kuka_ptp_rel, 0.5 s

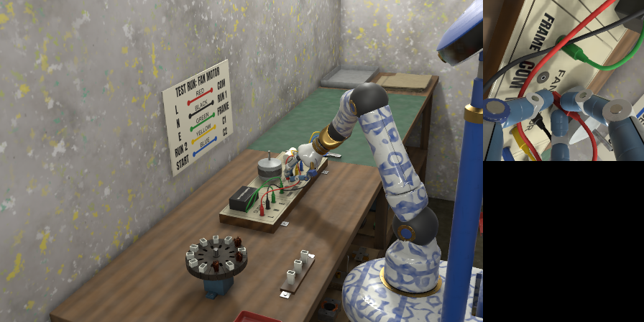R joints 14 23 -38 113 79 46 -104, 522 -289 86, 70 2 -71, 71 -2 70, 11, tips 0 -21 147, 10 0 143, -10 1 143. Torso joints 404. Base. Camera -85 1209 866, 42 -81 -41, -90 -44 -6

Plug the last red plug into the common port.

PTP_REL {A1 1.39, A2 0.24, A3 2.00, A4 3.57, A5 7.80, A6 -0.30, A7 -8.29}
GRIP(7.2)
